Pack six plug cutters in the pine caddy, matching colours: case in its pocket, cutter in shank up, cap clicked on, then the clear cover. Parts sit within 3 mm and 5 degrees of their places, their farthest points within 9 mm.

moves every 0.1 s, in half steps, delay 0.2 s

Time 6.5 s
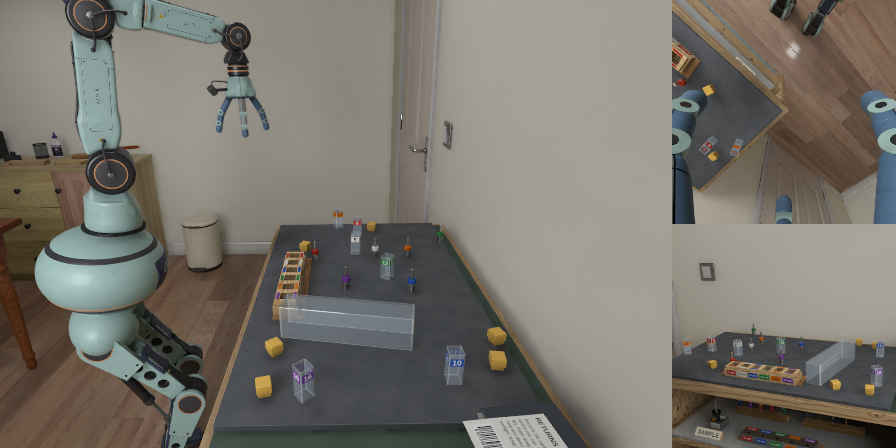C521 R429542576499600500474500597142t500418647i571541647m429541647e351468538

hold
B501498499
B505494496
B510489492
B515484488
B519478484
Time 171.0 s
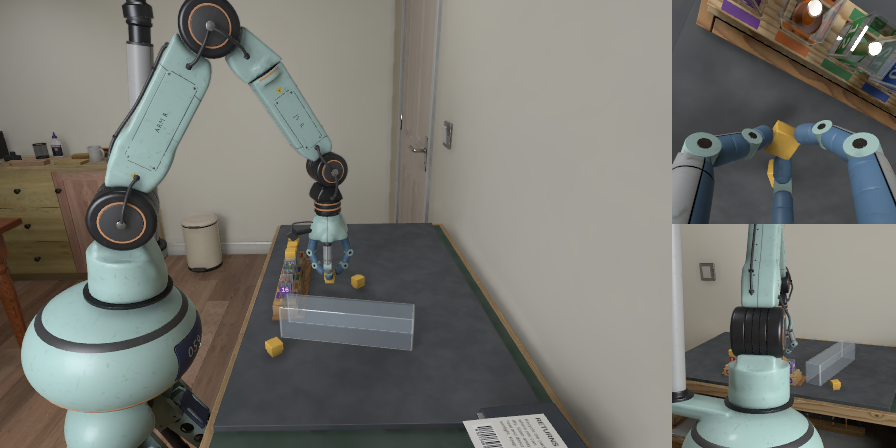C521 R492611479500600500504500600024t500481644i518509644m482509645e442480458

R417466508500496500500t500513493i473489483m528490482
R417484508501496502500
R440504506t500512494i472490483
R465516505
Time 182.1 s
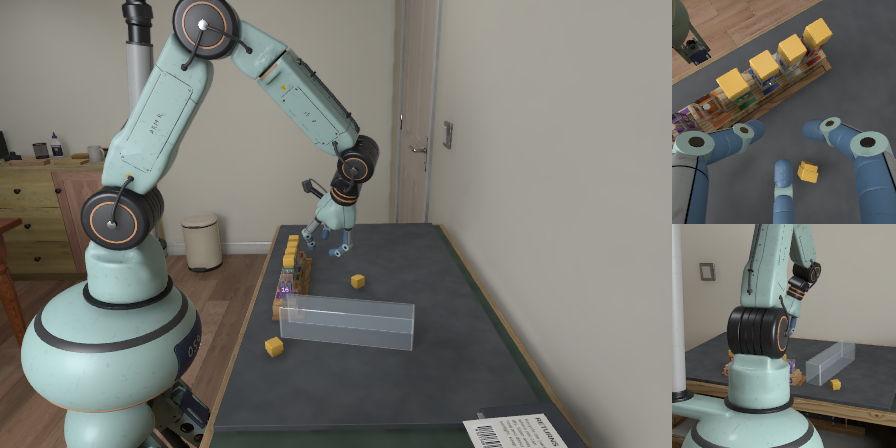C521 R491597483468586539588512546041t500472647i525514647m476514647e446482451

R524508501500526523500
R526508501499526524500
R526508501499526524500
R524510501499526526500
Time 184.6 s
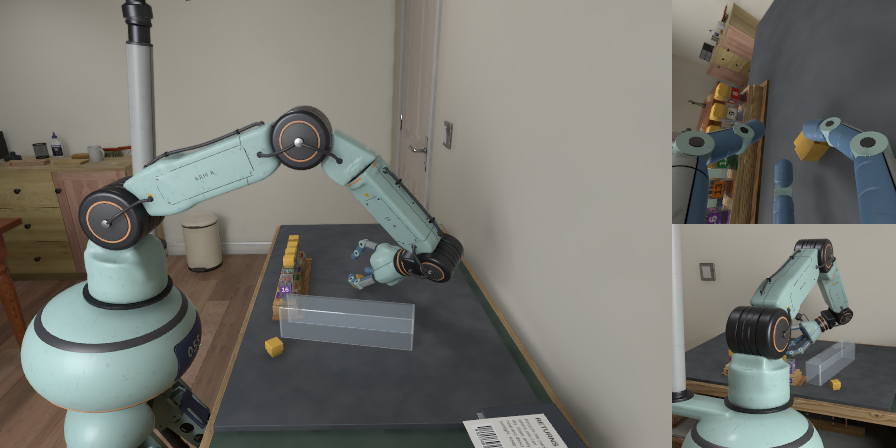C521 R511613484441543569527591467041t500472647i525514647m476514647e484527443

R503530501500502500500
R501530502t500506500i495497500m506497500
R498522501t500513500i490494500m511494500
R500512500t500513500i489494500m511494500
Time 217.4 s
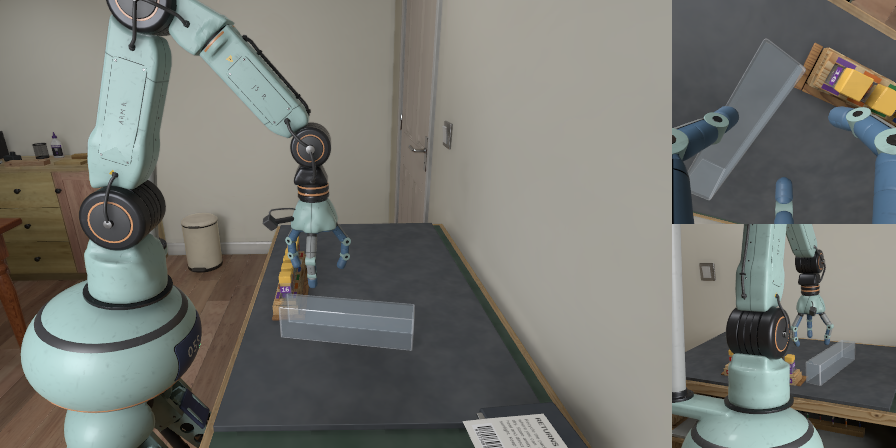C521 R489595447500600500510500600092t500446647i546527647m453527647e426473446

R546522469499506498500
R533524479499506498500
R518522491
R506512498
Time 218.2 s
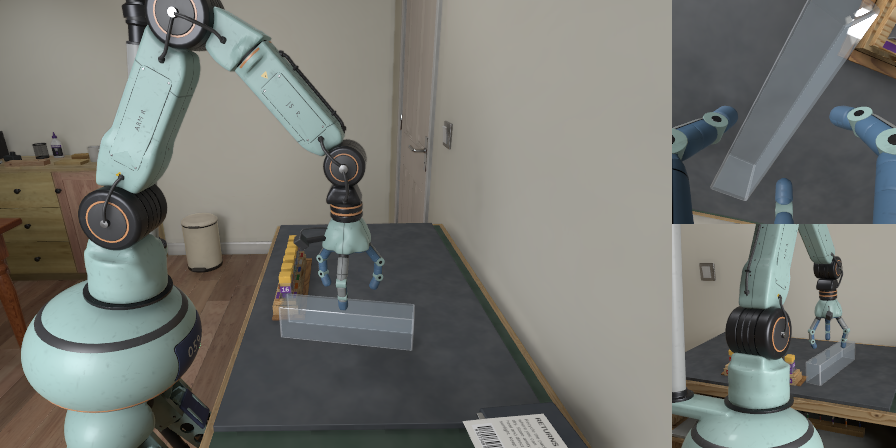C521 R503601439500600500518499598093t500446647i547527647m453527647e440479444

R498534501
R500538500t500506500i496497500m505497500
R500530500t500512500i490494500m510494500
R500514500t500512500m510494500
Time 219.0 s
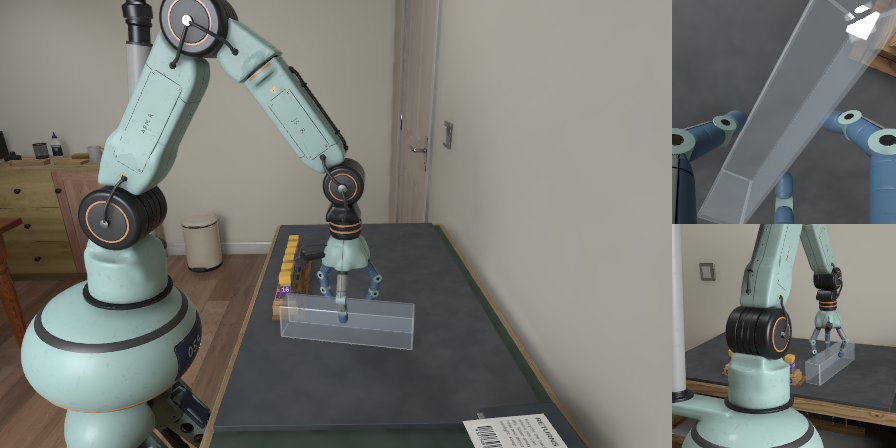C521 R503610439501600500518500598076t500454647i539523647m461523647e445482443

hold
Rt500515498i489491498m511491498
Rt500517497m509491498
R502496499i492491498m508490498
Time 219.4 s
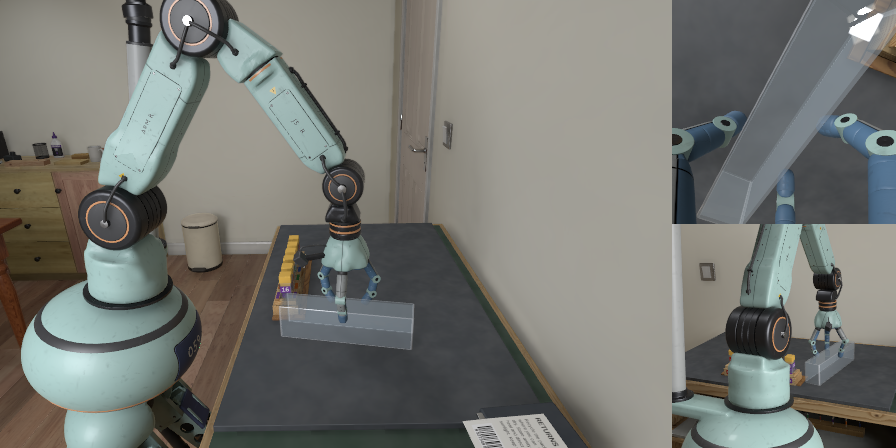C521 R502610439500600500518500598068t500454646i534522646m467521646e445482443

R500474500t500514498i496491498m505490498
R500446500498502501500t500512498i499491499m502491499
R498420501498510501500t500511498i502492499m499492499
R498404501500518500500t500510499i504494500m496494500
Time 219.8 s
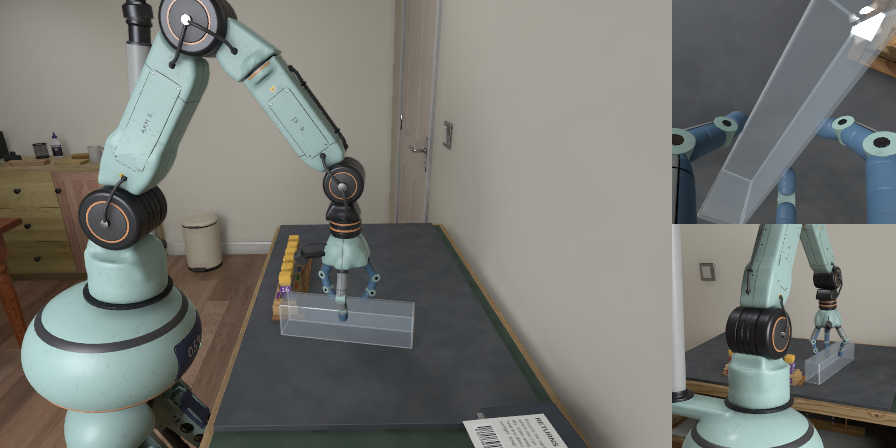C521 R503608439500600500518499598063t500455647i530521646m470521646e444481444

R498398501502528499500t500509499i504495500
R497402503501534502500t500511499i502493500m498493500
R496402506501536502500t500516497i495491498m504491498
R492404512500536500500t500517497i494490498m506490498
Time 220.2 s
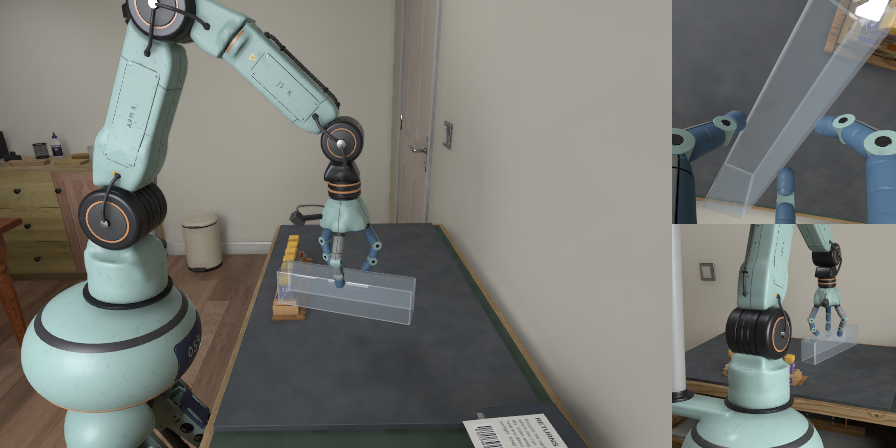C521 R502589439501600500531500595067t500455647i534521646m467520646e431475445

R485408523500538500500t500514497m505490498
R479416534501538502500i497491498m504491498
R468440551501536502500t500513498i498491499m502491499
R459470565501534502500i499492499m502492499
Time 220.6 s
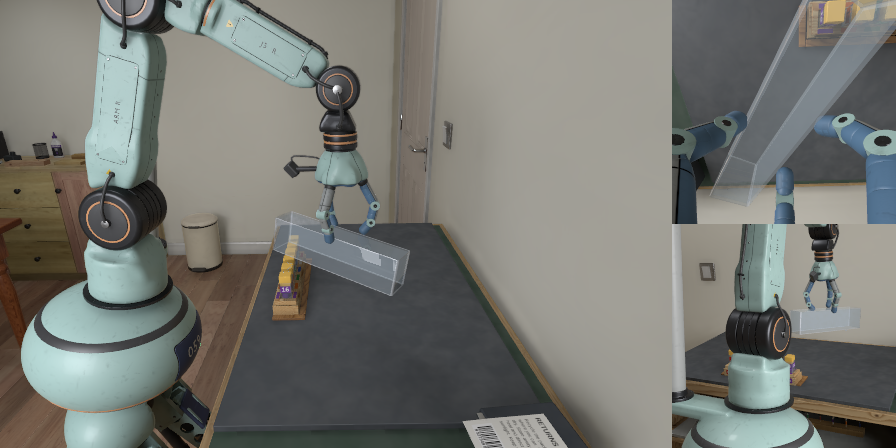C521 R500568442501600500556500583066t500455647i533520646m467520646e420471446

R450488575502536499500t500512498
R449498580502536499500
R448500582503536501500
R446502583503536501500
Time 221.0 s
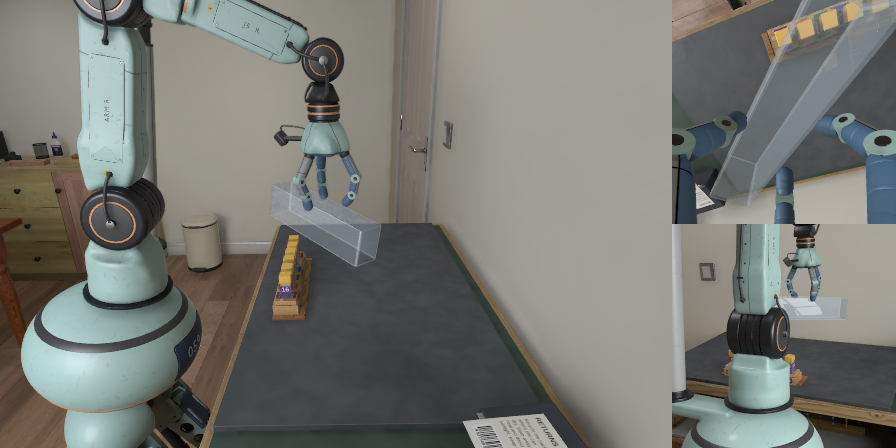C521 R492559455501600499576500565066t500455647i533520646m467520646e409469446

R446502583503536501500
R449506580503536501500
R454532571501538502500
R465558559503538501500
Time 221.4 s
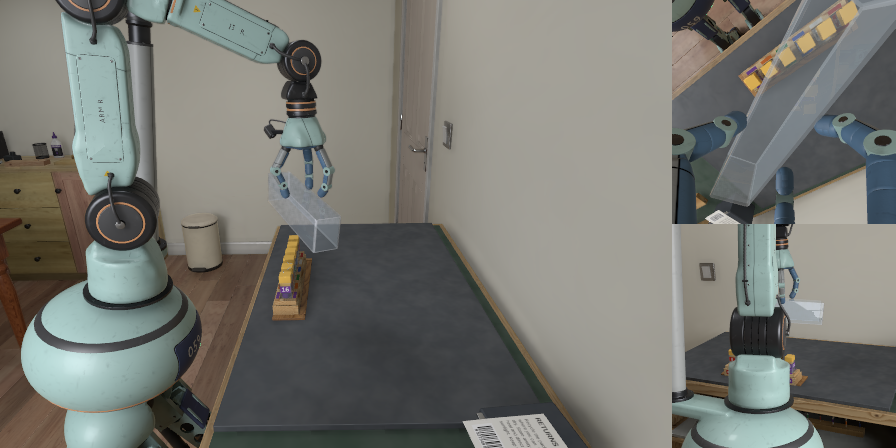C521 R481559473501600499591499542066t500455647i534520646m467520646e403468444

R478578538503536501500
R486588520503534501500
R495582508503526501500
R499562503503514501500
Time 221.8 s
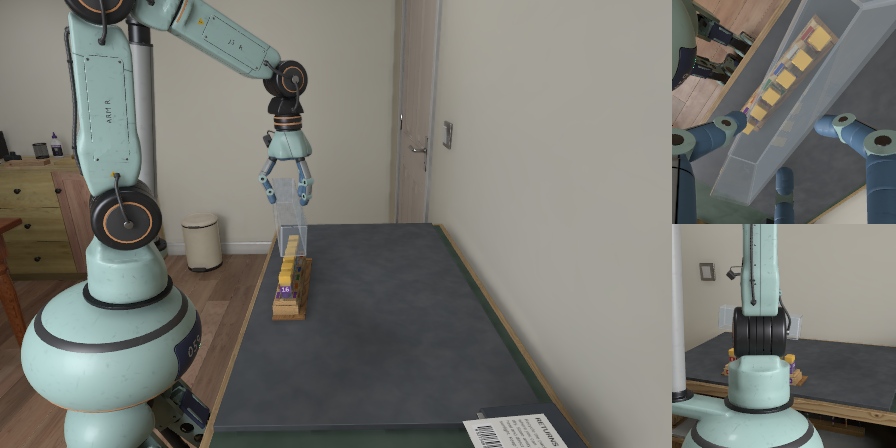C521 R473573486501600499599500512066t500455647i534520646m467520646e409469445

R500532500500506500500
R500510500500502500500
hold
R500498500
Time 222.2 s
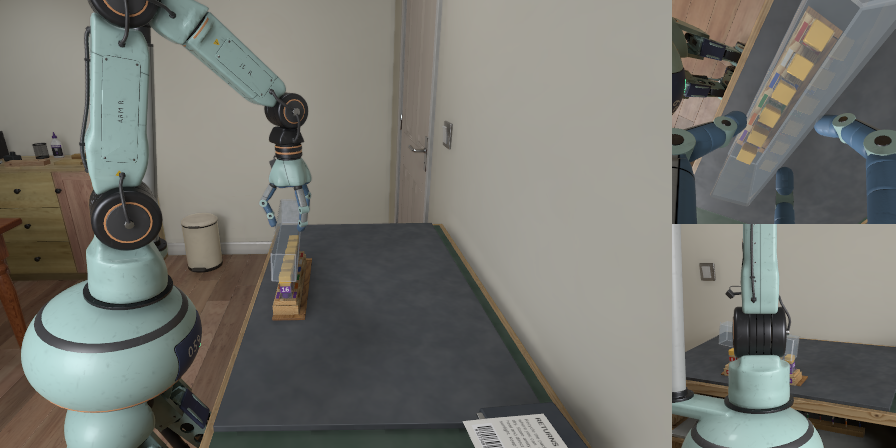C521 R472584486500600500600500502066t500455647i534520646m467520646e413470448

R500500500
R500508500495500498500
R498514501492502495500
R499520503489502494500
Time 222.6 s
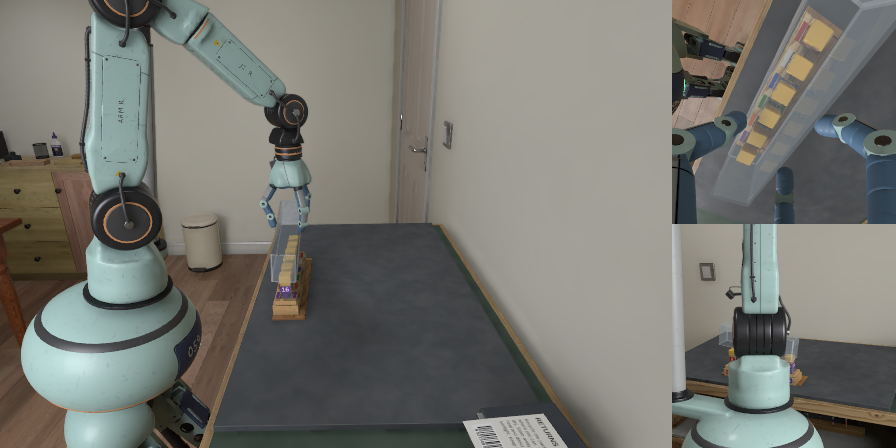C521 R472584486500600499600500501066t500455647i534520646m467520646e413470448

R499522503487504494500
R499522503487504494500
R499520503489502494500
R498522501
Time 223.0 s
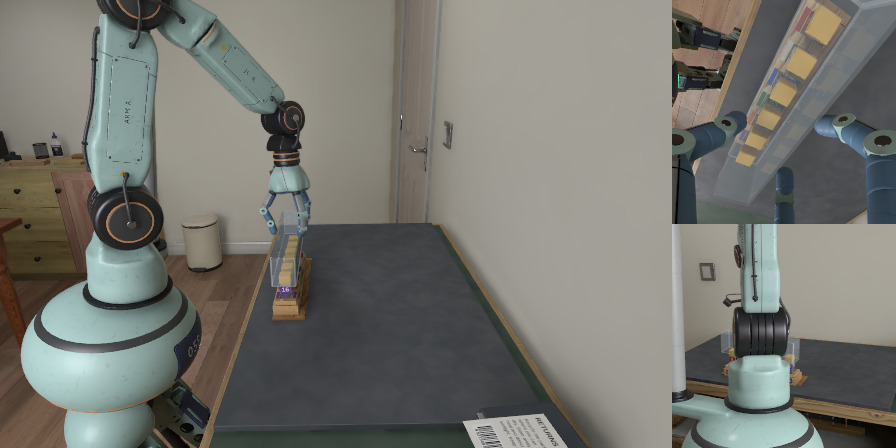C521 R472588487505599490600495499066t500455647i534520646m467520646e416470450

R498522501
R500522500
R500520500
R500514500
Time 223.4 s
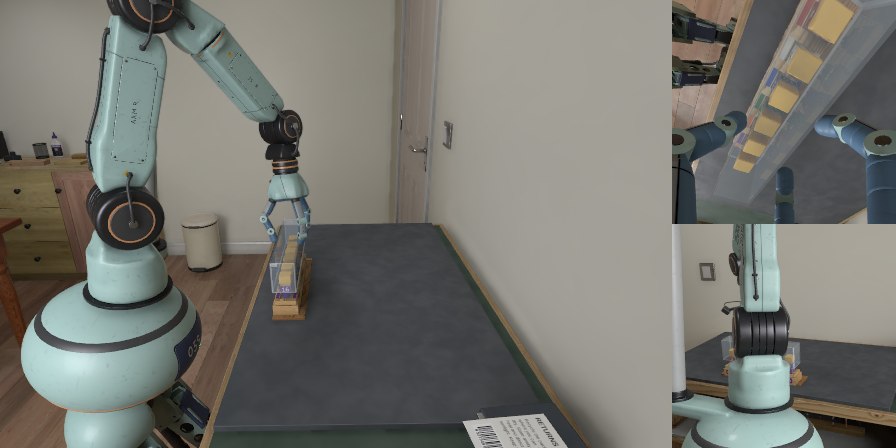C521 R472593487507599487600493499066t500455647i534520646m467520646e419471453

R500508500
hold
R500500500
hold
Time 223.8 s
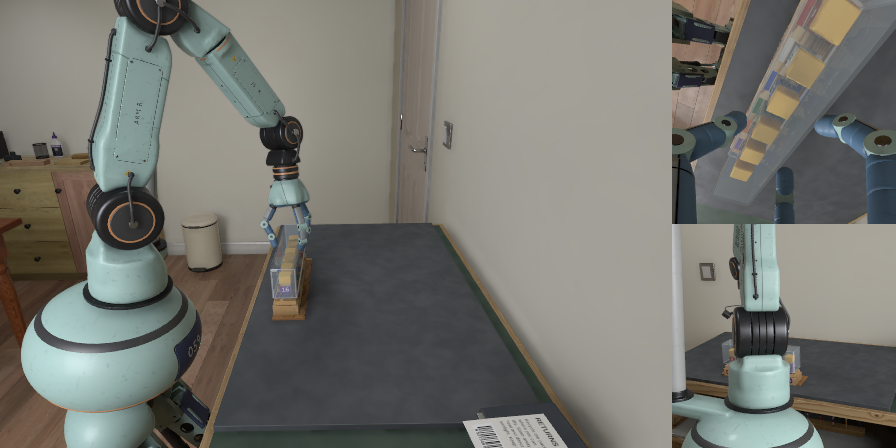C521 R472596487507599487600493499066t500455647i534520646m467520646e422472455

hold
R500504500
R499508498
R500510500
R500510500
R500512500
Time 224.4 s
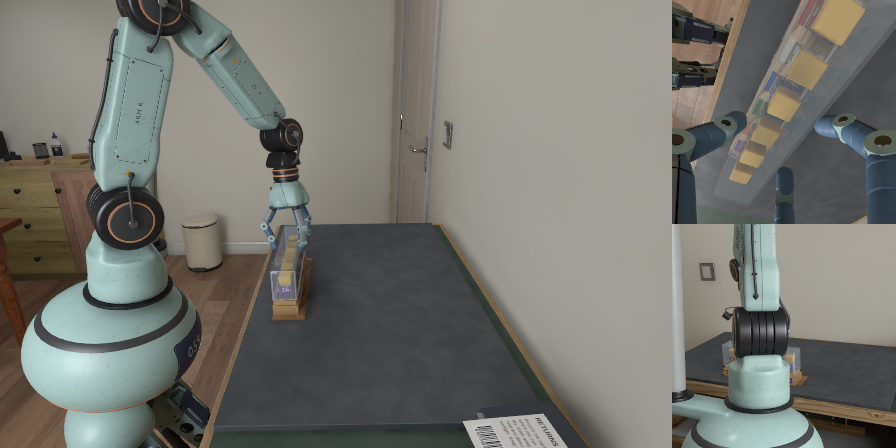C521 R472598486507599487600493499066t500455647i534520646m467520646e422472455

R500512500
R500510500
R500508500
R500506500
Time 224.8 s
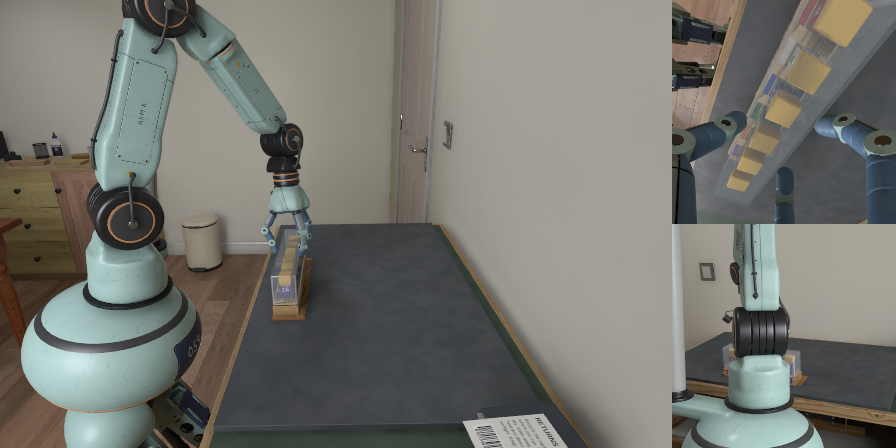C521 R472600487507599487600493499066t500455647i534520646m467520646e424473457

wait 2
Rt500509498i498495499m501495499
R500500500t500503500i500498500m500498500
Rt500499500i501500500m499501500
Rt500497500i503501500m497502500
Rt500495500i505502500m495503500
R500496500t500499500i501500500m499500500
R500480500t500494500i508504500m491505500
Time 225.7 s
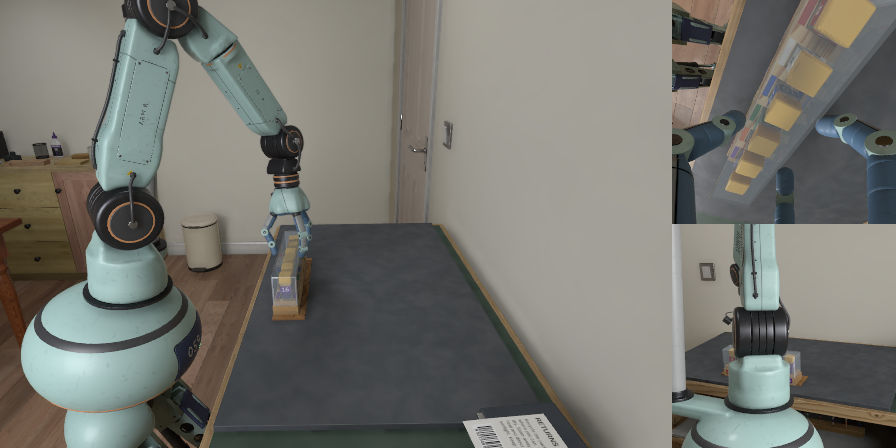C521 R472601487507599487600493499069t500453647i535521646m467521646e425473457

R500458500t500496500i509504500m490505500
R500434500t500497500i508504500
R501416502
R502408506
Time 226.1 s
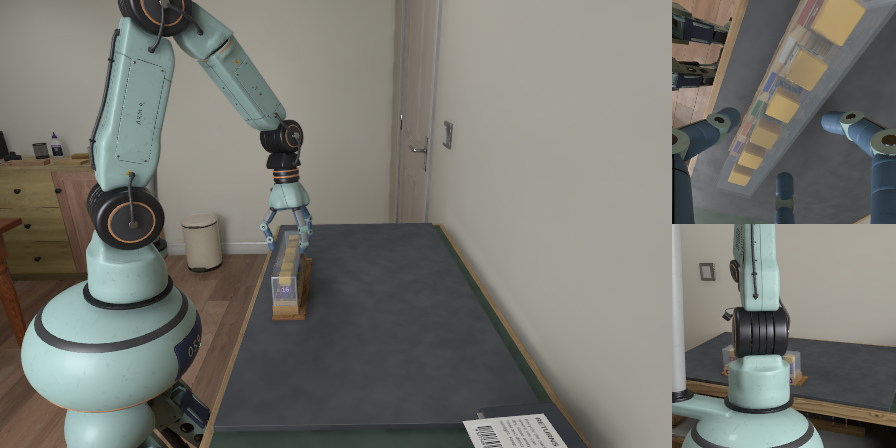C521 R472596487507599487600493499084t500447647i542525646m459525647e422472455

R506410510
R512422519
R516440524
R516472524
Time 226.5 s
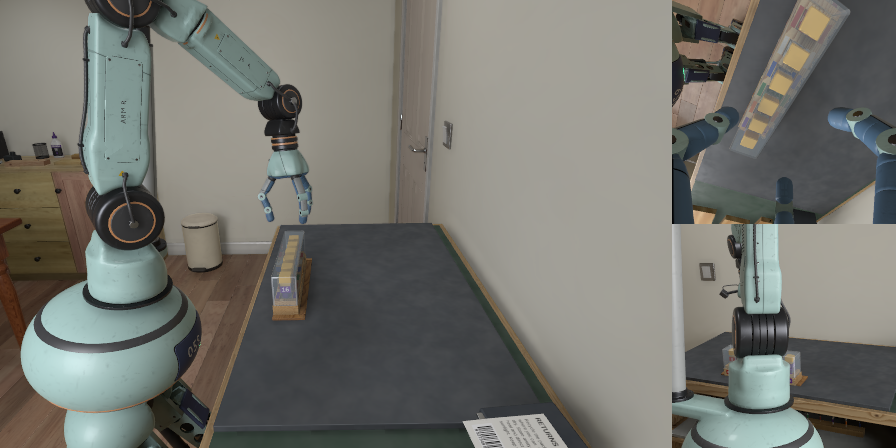C521 R473577488507599487600493499090t500447647i545526646m455527646e412469448

R511500517
R505508509
hold
R500502500
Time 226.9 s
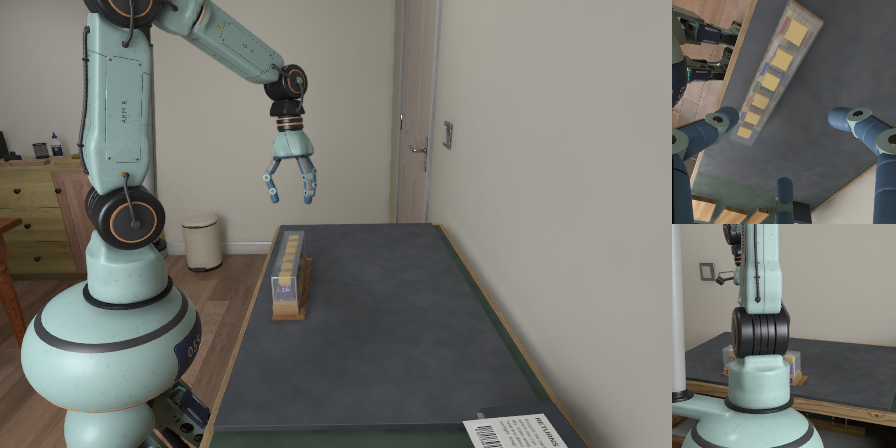C521 R475570492507599487600493499090t500447647i545526646m455527646e413470449

hold
hold
hold
hold
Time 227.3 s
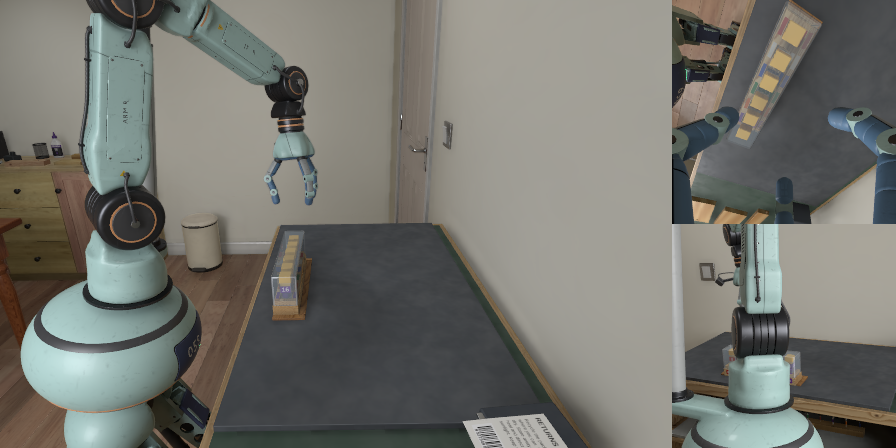C521 R476571493507599487600493499090t500447647i545526646m455527646e413470449

hold
hold
hold
hold
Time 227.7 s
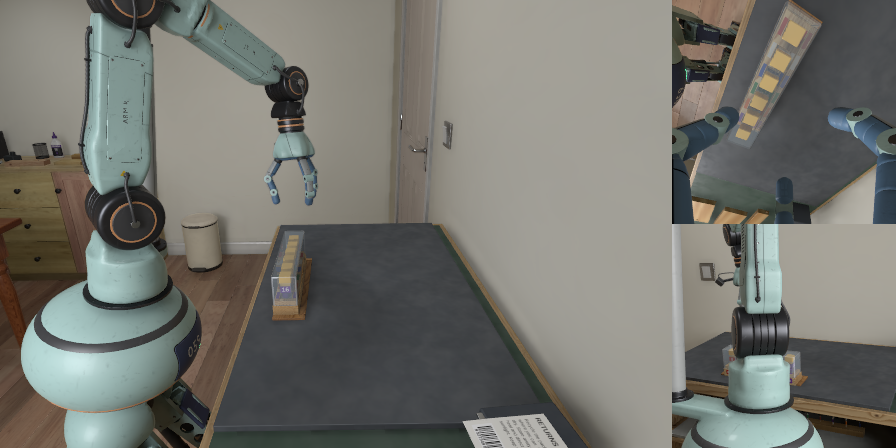C521 R476571493507599487600493499090t500447647i545526646m455527646e413470449

done
